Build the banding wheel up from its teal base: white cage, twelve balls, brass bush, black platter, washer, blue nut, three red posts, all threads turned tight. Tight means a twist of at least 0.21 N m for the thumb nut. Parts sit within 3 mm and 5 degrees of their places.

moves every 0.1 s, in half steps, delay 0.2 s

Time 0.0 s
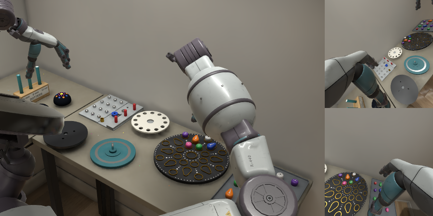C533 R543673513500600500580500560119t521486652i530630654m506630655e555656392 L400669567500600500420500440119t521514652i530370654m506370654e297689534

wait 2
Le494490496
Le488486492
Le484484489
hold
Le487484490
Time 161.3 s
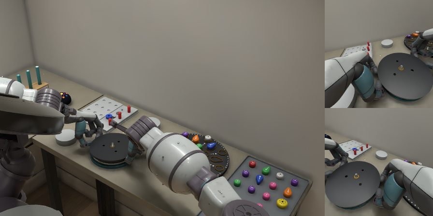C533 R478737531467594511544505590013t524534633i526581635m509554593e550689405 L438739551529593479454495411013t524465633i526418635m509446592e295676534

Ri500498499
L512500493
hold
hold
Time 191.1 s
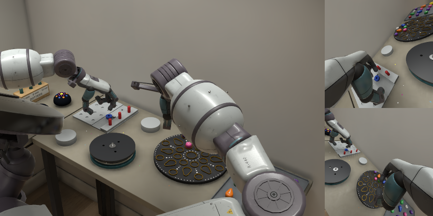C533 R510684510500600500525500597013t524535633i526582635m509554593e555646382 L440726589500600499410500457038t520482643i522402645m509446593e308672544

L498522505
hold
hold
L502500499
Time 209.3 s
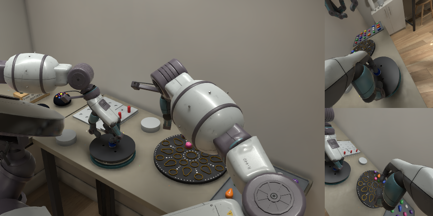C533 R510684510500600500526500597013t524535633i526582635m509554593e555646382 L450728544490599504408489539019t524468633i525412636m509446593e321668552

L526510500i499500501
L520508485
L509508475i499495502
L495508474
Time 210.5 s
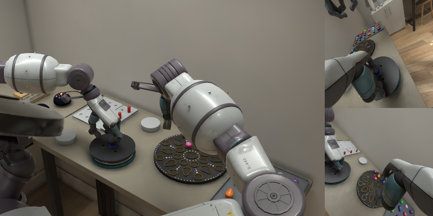C533 R510684510500600500526500597013t524535633i526582635m509554593e555646382 L450729544490599504408489539019t524468633i525412636m509446593e321667552

L528508499i499499502
Re502500499 L520508485e522500510
L509508476
L495508474i499494503
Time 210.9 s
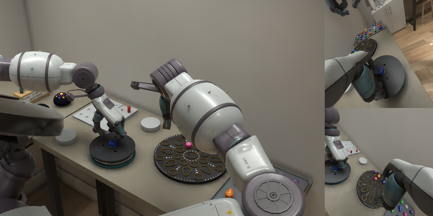C533 R510684510500600500525500597013t524535633i526582635m509554593e555646382 L454729546489599504409489539016t524468633i526418634m509446593e325665554

L484506478i498493503
L476508491
L471508504i499494502
L477510517i499497502
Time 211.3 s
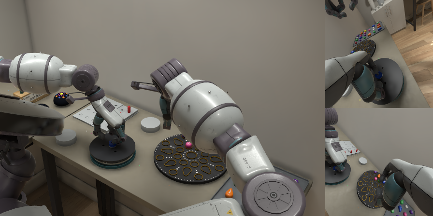C533 R510684510500600500525500597013t524535633i526582635m509554593e555646382 L454729542490599504408489538016t524468633i525416635m509446593e325666554

L489512524
L503512527i500501501
L517510523i500501501
L524510511i499501501
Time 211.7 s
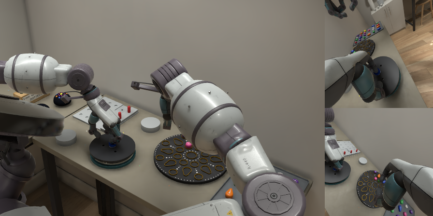C533 R510684510500600500526500597013t524535633i526582635m509554593e555646382 L450729543490599504408489539019t524468633i525412636m509446593e321668552

L526508500
L518508497i499497502
hold
Li498494503
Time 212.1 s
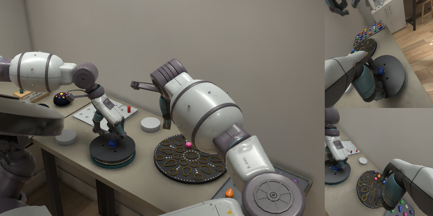C533 R510684510500600500525500597013t524535633i526582635m509554593e555646382 L454729546489599504409489539016t524468633i526418634m509446593e325666554

L502506499i498493503
L504506498i498492503
L504506489i498492503
L504506479i498491503
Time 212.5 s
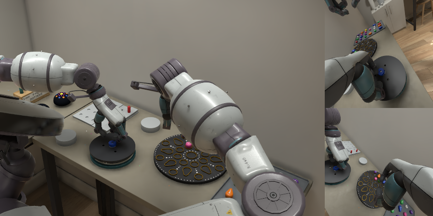C533 R510684510500600500525500597013t524535633i526582635m509554593e555646382 L455729546490599504409489539015t524468633i526419634m509446593e326666555

L495508474
L484508478i498492503
L474508490
L470508502
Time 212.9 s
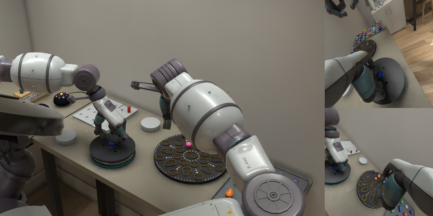C533 R510684510500600500525500597013t524535633i526582635m509554593e555646382 L455729543490599504408489539017t524468633i525416635m509446593e326666554

L478510514
L489512524i499501502
L504512529i500503501
L517512525i500503501
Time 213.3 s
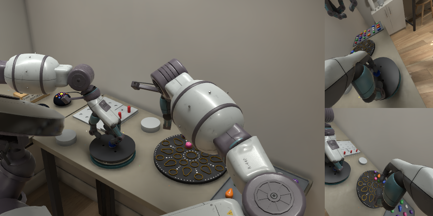C533 R510684510500600500526500597013t524535633i526582635m509554593e555646382 L451729542490599504408489538020t524468633i524409636m509446593e321667552

L524512511i500502501
L525510498
L520508485i499498502
L509508476i499496502
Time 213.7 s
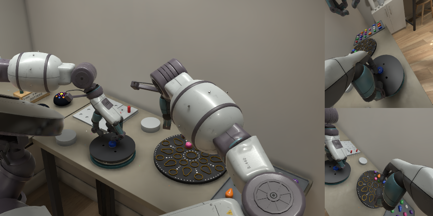C533 R510684510500600500525500597013t524535633i526582635m509554593e555646382 L453729547490599504409489539017t524468633i526416635m509446593e324666554

L495506474i499495502
L482506477i498494503
L474508485
L470508502i499496502
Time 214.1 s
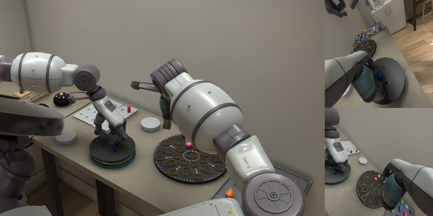C533 R510684510500600500525500597013t524535633i526582635m509554593e555646382 L455729543490599504408489538016t524468633i526418635m509446593e326665554

L476510515
L487514525
L502514530i500506500
L513514531i500509499
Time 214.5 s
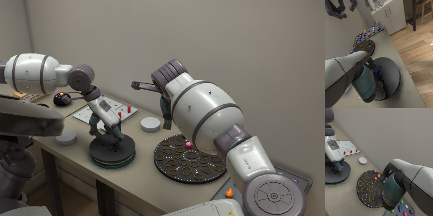C533 R510684510500600500526500597013t524535633i526582635m509554593e555646382 L451729542490599504408489539021t524468633i524408637m509446593e321667552

Re502500499 L521514519i500508499e525498513
L524510505i500506500
L518508486
L509506475
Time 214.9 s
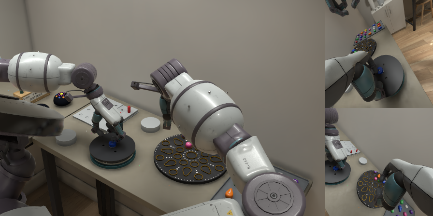C533 R510684510500600500525500597013t524535633i526582635m509554593e555646382 L453730547490599504409489539017t524468633i526416635m509446593e324666554

L494506470i498495502
L482506477i498494502
L475506491i498494502
L471508504i498495502
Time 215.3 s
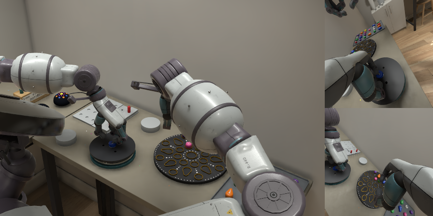C533 R510684510500600500525500597013t524535633i526582635m509554593e555646382 L455730543490599504408489538015t524468633i526420634m509446593e326666555

L478508516
L490510526i499500502
L504510529
L517510523i499500502
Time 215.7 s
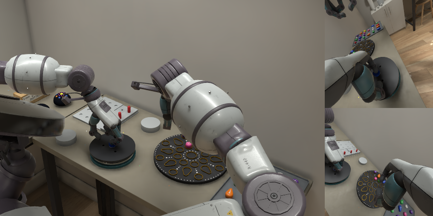C533 R510684510500600500526500597013t524535633i526582635m509554593e555646382 L450729543490599504408489539018t524468633i525413635m509446593e321668552

L524510511
L528508499
L520508485
L510506474i498492503
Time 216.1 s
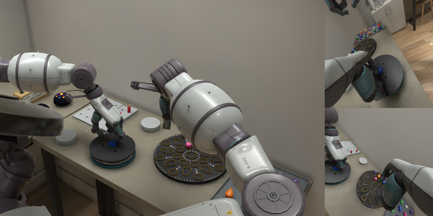C533 R510684510500600500525500597013t524535633i526582635m509554593e555646382 L453730547490599504409489539016t524468633i526418634m509446593e324666554

L496508471i498491503
L483506477
L484502483501494502500i498492503
L492496492500486500500i498494503
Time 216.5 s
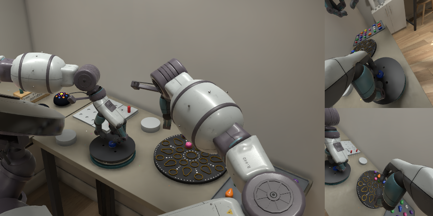C533 R510684510500600500525500597013t524535633i526582635m509554593e555646382 L455730543490599504408489538016t524468633i526418634m509446593e326666555

L501490497500476496500
L506486498499466494500i499498501
L507486497499462494500i500503499
L507486497499462492500i501505498
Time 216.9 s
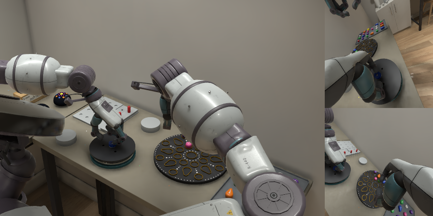C533 R510684510500600500526500597013t524535633i526582635m509554593e555647382 L453729541490599503406489531019t524468633i525411637m509446593e322667553

L510488498499462492500i501505498
L512488497501462491500
L512490497501464493500
L510490498499468494500
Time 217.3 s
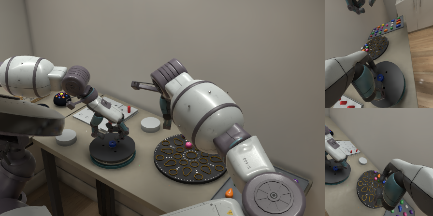C533 R510684510500600500525500597013t524535633i526582635m509554593e555646382 L455725540495600500400495500018t524468633i525414636m509446593e319668551

L506494498500482496500
hold
hold
L500502500500500500500
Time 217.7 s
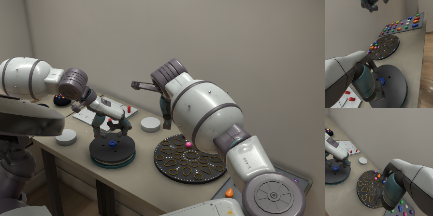C533 R510684510500600500525500597013t524535633i526582635m509554593e555646382 L458723540500600500402500478017t524468633i525415636m509446593e318668551

hold
L500500500
Lt500502503i500496505m500500503
Lt500513514i500483515m499495524
Lt501529520i501466519m498477548
Lt501538516i507465513m499440555
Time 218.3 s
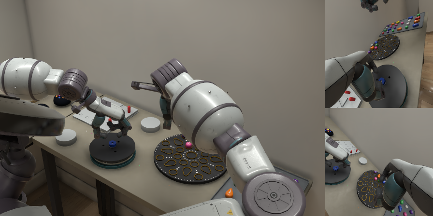C533 R510684510500600500525500597013t524535633i526582635m509554593e555646382 L458723540500600500403500478018t524468634i525415637m509446593e318668551

Lt498531506i506474503m500430538
Lt497518499i507489499m503453514
Lt497508498i504495499m502474501
hold
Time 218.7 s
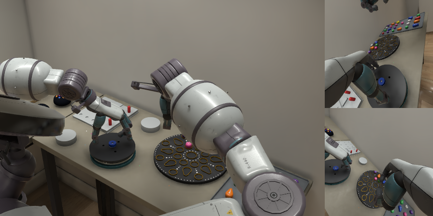C533 R510684510500600500525500597013t524535633i526582635m509554593e555646382 L458723540500600500403500478100t525506654i530375655m507395653e318668551

hold
Li500499500
L500502500t500499501i500504501m500502500
L498510501t500495501i500508501m500506500
